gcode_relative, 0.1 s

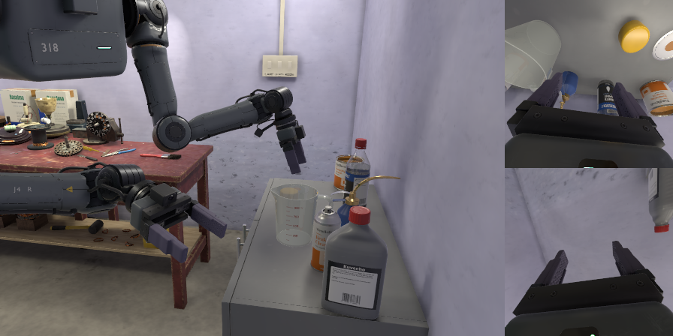R 508 -127 217, 96 -8 -26, 9 100 0, 84. L 435 454 175, 33 7 -94, -23 97 -1, 94. Base. Camera 849 -547 520, -47 82 -32, 86 50 1

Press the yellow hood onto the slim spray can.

T2 G91 G1 X-16.4 Y13.8 Z-11.8 A-0.1 B0.0 C1.1 S94.0
